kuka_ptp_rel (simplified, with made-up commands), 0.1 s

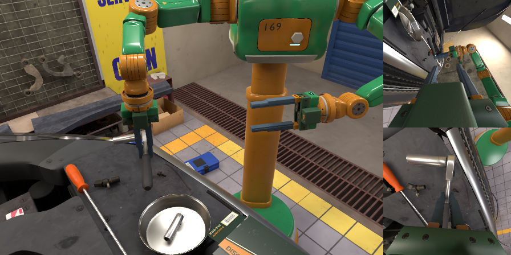R joints 102 60 -119 76 99 -73 -3, 397 -347 911, 2 -3 -100, -28 96 -3, 12. L joints 68 40 -108 103 -130 -25 -88, 362 -79 1002, 22 -98 -3, -17 -6 98, 48. Torso joints 821. Camera 941 -138 1372, -81 -13 -57, -12 99 -5

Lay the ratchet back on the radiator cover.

R: PTP_REL {A1 -2.75, A2 0.02, A3 -0.03, A4 -1.46, A5 0.03, A6 2.53, A7 -1.28}
R: GRIP(0.0)
L: PTP_REL {A1 0.02, A2 0.03, A3 -0.04, A4 -0.02, A5 -0.03, A6 -0.06, A7 0.05}
